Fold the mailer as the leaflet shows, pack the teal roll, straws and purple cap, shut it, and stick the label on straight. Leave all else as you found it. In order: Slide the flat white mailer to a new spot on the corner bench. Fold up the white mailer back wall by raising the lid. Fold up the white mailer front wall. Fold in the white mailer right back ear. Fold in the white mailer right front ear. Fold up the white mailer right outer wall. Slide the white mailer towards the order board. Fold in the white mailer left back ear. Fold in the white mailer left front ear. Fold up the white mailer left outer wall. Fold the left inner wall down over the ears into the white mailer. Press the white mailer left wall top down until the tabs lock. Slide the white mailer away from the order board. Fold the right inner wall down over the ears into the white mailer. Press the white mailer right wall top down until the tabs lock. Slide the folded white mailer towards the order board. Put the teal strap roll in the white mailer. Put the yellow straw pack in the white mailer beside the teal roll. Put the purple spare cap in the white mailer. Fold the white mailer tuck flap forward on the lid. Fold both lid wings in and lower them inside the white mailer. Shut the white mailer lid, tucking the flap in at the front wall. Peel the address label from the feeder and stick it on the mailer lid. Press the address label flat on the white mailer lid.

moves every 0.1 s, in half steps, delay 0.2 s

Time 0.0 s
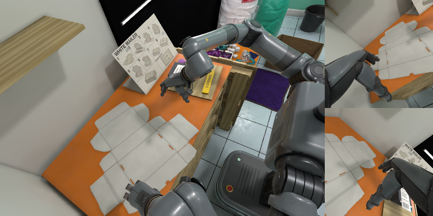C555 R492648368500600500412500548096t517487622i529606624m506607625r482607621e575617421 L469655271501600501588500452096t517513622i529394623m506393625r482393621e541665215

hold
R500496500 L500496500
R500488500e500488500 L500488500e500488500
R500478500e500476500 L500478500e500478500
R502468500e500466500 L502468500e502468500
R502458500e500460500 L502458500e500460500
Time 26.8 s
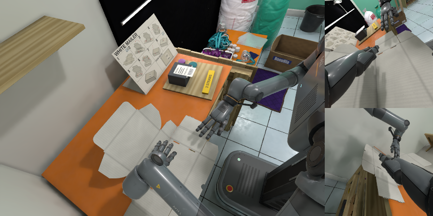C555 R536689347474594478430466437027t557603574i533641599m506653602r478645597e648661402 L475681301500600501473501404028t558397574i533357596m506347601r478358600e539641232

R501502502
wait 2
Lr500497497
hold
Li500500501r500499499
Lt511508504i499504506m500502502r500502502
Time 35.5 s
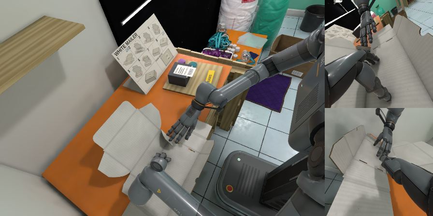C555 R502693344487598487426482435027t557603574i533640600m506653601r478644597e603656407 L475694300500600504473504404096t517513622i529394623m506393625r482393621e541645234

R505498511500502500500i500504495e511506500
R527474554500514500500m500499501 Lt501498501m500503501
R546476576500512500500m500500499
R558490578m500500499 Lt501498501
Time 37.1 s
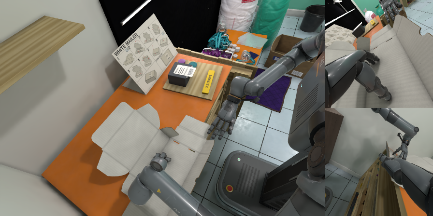C555 R553700351485597481441476423025t557603574i533640600m506650605r478644597e652649418 L475694300500600503473503404096t517512622i529394623m506393624r482393621e541645234

R458512466e460534471
R444506491e449522491 Lm500504502
R441492509e448510504
R440478518e448504511
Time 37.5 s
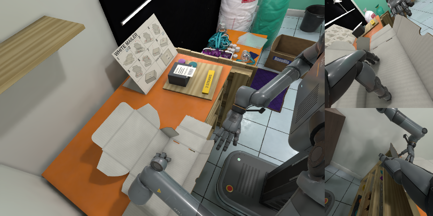C555 R549703341486597481441476423025t557603574i533640600m506650605r478644597e645656412 L475694300500600503473503404096t517512622i529394623m506392624r482393621e541645234

R444466510498500501500e449502508 Lt501497500
R444462501r500501499e450504503
R439464499e444504499
R436476498500500500500r500502498e438504497
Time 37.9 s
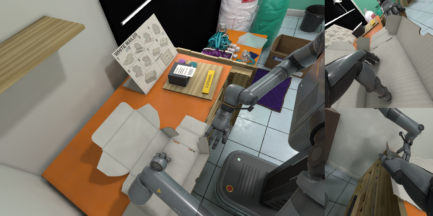C555 R538698343486597480442475423025t557603574i533640600m506650605r478643599e634657414 L475694300500600503473503404096t517511622i529394623m506393625r482393621e541645234

R434490486502496499500m500503496e430504488 Lt500497500
R433502474502494499500m500504495
R431512470504490498500m500504494
R435518473505486496500m500504494 Lt500499500m500504501
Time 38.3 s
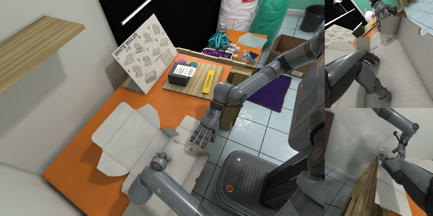C555 R524694341486597480443476421025t557603574i533640600m506649606r478645596e619658412 L475694301500600503473503404096t518509622i529394623m506393625r482393621e541645234

R449520465508480494500
R471516466509482496500i500503496m500503496
R502502499500500500500i500503495m500501499
R529486534492518506500i500503495
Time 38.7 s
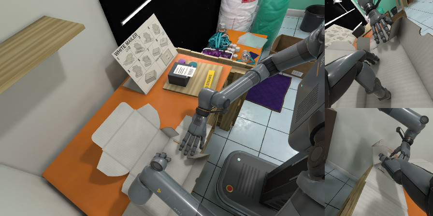C555 R512697334492598484453482414026t557603574i533640600m506651604r478645596e602655408 L475694301500600503473503404096t518509622i529394623m506393624r482393621e541645234

R555480540492522506500i500503495m500501498
R570482529493520505500i500503494m500501498 Lm500505502
R575494525492522506500
R577506524490526508500i500501498m500503496
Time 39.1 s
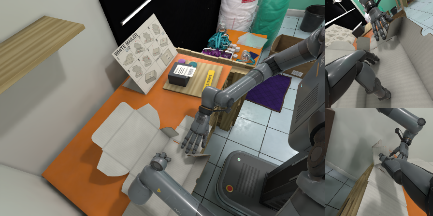C555 R520694339487597481444477420026t557603574i533641599m506650605r478645596e619658412 L475694301500600503473503404096t518509622i529394623m506393624r482393621e541645234

R576516516489526509500i500500501
R573522504489526511500i500499503e635502451 Lt499499500
R572530490490528513500i500499502e634500427
R570534476490528513500e627490413
